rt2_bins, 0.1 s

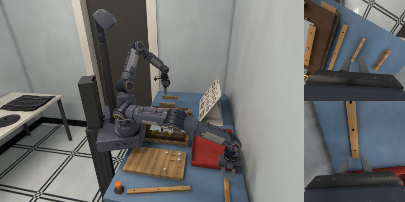R 583 -478 43, 0 0 -100, -92 39 0, 38. L 412 439 153, 1 0 -100, 1 100 0, 24. Base. Camera 122 -1209 907, 9 89 -45, 99 -12 -5

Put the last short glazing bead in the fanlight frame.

0 128 129 125 128 128 128 166 128 128 128 128 128 128 200 128 128 128
